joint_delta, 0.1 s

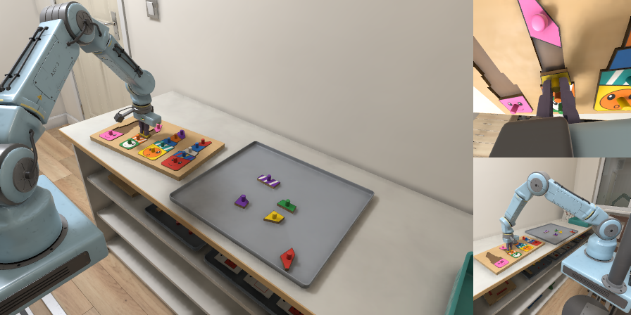R joints -39 57 -15 86 16 46 -13, 568 309 45, -1 9 -100, 16 -98 -9, 11. Torso joints 518. Base. Camera -6 -645 637, 64 54 -55, 66 -75 4

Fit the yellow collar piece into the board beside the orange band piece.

R473514471486476516526489 B500500500
